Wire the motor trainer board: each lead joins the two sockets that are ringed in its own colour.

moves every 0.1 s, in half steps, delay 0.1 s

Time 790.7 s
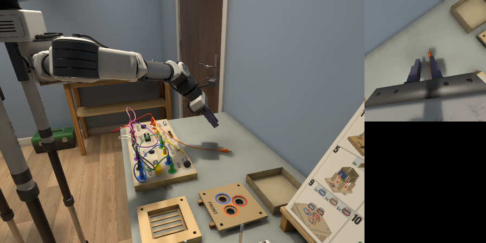C525 R530595440563577492488500401023e444524374

R519554485494524466500e525554513
R514556491495520470500e525560515
R510560494495514480500
R506552496495508488500
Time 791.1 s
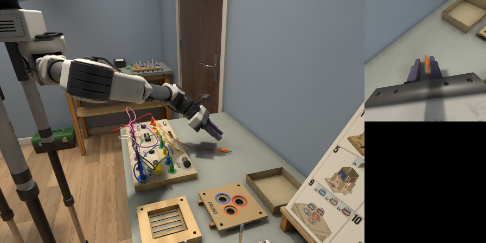C525 R533607437575563480474500403023e448536377

R502540498
R500526500
R500514498
R500506500
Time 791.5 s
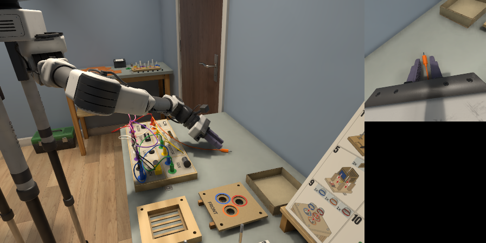C525 R534613437576561478473500404023e449541378

hold
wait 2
R502500500
R506502500
R510504500
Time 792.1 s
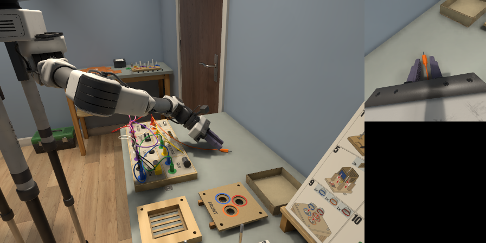C525 R534614437576561478473500404023e449541378

R510506500
R510506500
R508508500
R506510500
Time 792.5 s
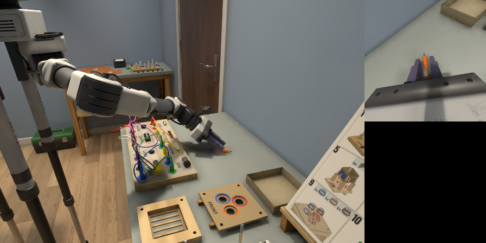C525 R536615437576561478473500404023e450543379

R506510500
R506510500
R504512500
R500512500
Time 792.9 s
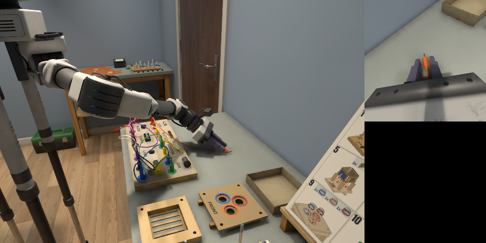C525 R537617437576561478473500404023e451544379

R500512500
R500512498
R500500500
hold
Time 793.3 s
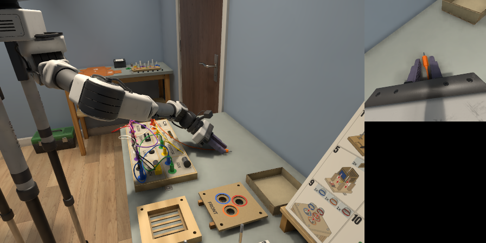C525 R537618437576561479473500404023e451545379

hold
hold
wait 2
R502500498500500500477
hold
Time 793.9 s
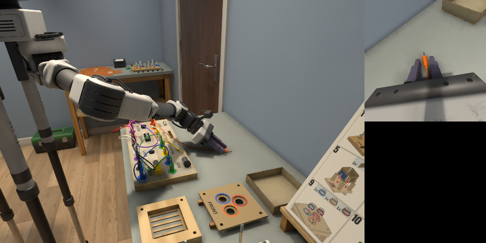C525 R537618437576561478473500404023e451545379

hold
R500500500
hold
hold
